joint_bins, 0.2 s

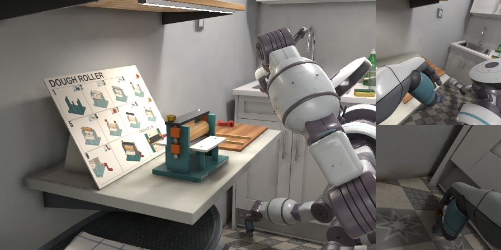R joints 61 19 14 55 -17 -45 54, 763 -634 29, 2 -2 -100, 50 -86 3, 10, tips 24 36 133, 27 76 136, 9 56 79. L joints 114 98 -11 122 155 -84 32, 385 298 1053, -34 -55 -76, -85 53 0, 24, tips 22 -36 153, 30 -80 155, 6 -80 155. Torso joints 41. Base. Camera 106 1547 1249, 43 -87 -23, -90 -44 0

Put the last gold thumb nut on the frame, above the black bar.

117 124 129 152 129 115 126 0 128 128 128 128 128 128 128 128 128 128 128 128 128 128 128 128 51 128 128 128 128 128 128 128 128 128 128 128 128 128
